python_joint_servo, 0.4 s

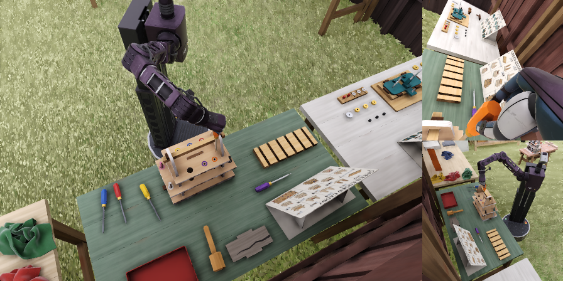R joints 6 130 -32 71 -9 65 130, 372 -519 473, 1 18 -98, 99 15 3, 11, tips 13 23 105, 13 56 106, 5 37 53, -9 36 47, -19 35 43. Torso joints 767. Base. Camera 442 -1047 1300, -8 49 -87, 98 19 1
arm.servo_j([0.112, 2.265, -0.554, 1.239, -0.161, 1.135, 2.275])
arm.gripper.move(0.011)
arm.move_thumb(0.013, 0.023, 0.105)
arm.move_index(0.013, 0.056, 0.106)
arm.move_middle(0.005, 0.037, 0.053)
arm.move_ring(-0.009, 0.036, 0.047)
arm.move_little(-0.019, 0.035, 0.043)
torso.move(0.767)
base.move(0.000, 0.000, 0.000)

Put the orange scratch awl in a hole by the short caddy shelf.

arm.servo_j([0.100, 2.199, -0.581, 1.246, -0.179, 1.073, 2.235])
arm.gripper.move(0.000)
arm.move_thumb(0.014, 0.036, 0.102)
arm.move_index(0.014, 0.043, 0.102)
arm.move_little(-0.018, 0.035, 0.043)
